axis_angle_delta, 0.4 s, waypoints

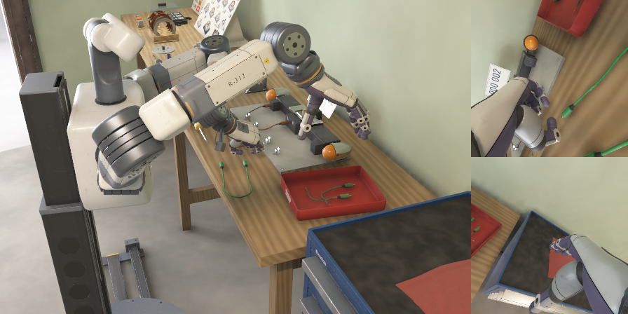R 503 -397 357, 0 0 -100, 100 0 0, 96, tips 15 -12 123, 21 106 124, 4 106 125, -13 107 122, -28 104 102. L 427 115 26, 5 44 -90, -100 10 -1, 12, tips 17 -28 106, 18 -66 108, 7 -43 74, -10 -40 66, -21 -39 60. Base. Camera 167 -1274 839, 14 85 -50, 99 -17 -2

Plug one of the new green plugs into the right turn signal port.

right position: 0.0 0.0 0.0
left position: -0.5 -1.3 -3.8; rotation: -0.23 0.66 0.71 1.1; gripper: 1.2; thumb: 0.0 0.0 0.0; index: -0.1 0.0 0.0; middle: 0.0 0.0 0.0; ring: 0.0 0.0 0.0; little: 0.0 0.0 0.0
base: 0.0 0.0 0.0
